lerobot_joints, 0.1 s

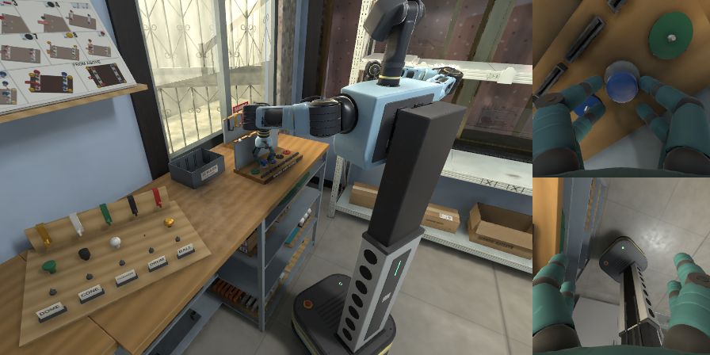R joints 124 84 -113 132 -80 96 1, 347 -302 271, 0 0 -100, -68 -73 0, 112, tips 19 -66 131, 19 66 131, -19 66 131, -19 -66 131. L joints 79 23 -101 65 -93 72 111, 559 143 58, 0 0 -100, 37 93 0, 38, tips 19 27 131, 19 -28 131, -19 -27 131, -19 27 131. Torso joints 825. Base. Camera -462 758 676, 73 -45 -52, -52 -85 0
{"right_j1.pos": 124.4, "right_j2.pos": 84.2, "right_j3.pos": -112.9, "right_j4.pos": 132.2, "right_j5.pos": -79.9, "right_j6.pos": 96.0, "right_j7.pos": 1.0, "right_grip.pos": 100, "right_thumb_x.pos": 18.6, "right_thumb_y.pos": -65.9, "right_thumb_z.pos": 131.2, "right_index_x.pos": 18.6, "right_index_y.pos": 65.8, "right_index_z.pos": 131.2, "right_middle_x.pos": -18.6, "right_middle_y.pos": 65.7, "right_middle_z.pos": 131.2, "right_ring_x.pos": -18.6, "right_ring_y.pos": -65.8, "right_ring_z.pos": 131.2, "left_j1.pos": 78.8, "left_j2.pos": 23.2, "left_j3.pos": -101.2, "left_j4.pos": 64.5, "left_j5.pos": -92.8, "left_j6.pos": 71.6, "left_j7.pos": 110.8, "left_grip.pos": 34, "left_thumb_x.pos": 18.6, "left_thumb_y.pos": 27.0, "left_thumb_z.pos": 131.0, "left_index_x.pos": 18.6, "left_index_y.pos": -27.5, "left_index_z.pos": 131.0, "left_middle_x.pos": -18.6, "left_middle_y.pos": -27.0, "left_middle_z.pos": 131.0, "left_ring_x.pos": -18.6, "left_ring_y.pos": 26.8, "left_ring_z.pos": 131.2, "t1.pos": 825.2, "forward.pos": 0.0, "left.pos": 0.0, "turn_left.pos": 0.0}

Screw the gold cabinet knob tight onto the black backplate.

{"right_j1.pos": 124.4, "right_j2.pos": 84.2, "right_j3.pos": -112.9, "right_j4.pos": 132.2, "right_j5.pos": -79.9, "right_j6.pos": 96.0, "right_j7.pos": 1.1, "right_grip.pos": 100, "right_thumb_x.pos": 18.6, "right_thumb_y.pos": -65.8, "right_thumb_z.pos": 131.2, "right_index_x.pos": 18.6, "right_index_y.pos": 65.7, "right_index_z.pos": 131.2, "right_middle_x.pos": -18.6, "right_middle_y.pos": 65.7, "right_middle_z.pos": 131.2, "right_ring_x.pos": -18.6, "right_ring_y.pos": -65.7, "right_ring_z.pos": 131.2, "left_j1.pos": 79.7, "left_j2.pos": 24.1, "left_j3.pos": -102.6, "left_j4.pos": 64.7, "left_j5.pos": -91.6, "left_j6.pos": 70.7, "left_j7.pos": 144.3, "left_grip.pos": 34, "left_thumb_x.pos": 18.6, "left_thumb_y.pos": 26.6, "left_thumb_z.pos": 131.0, "left_index_x.pos": 18.6, "left_index_y.pos": -28.1, "left_index_z.pos": 131.0, "left_middle_x.pos": -18.6, "left_middle_y.pos": -27.0, "left_middle_z.pos": 130.9, "left_ring_x.pos": -18.6, "left_ring_y.pos": 26.4, "left_ring_z.pos": 131.0, "t1.pos": 824.9, "forward.pos": -0.1, "left.pos": 0.1, "turn_left.pos": 0.0}
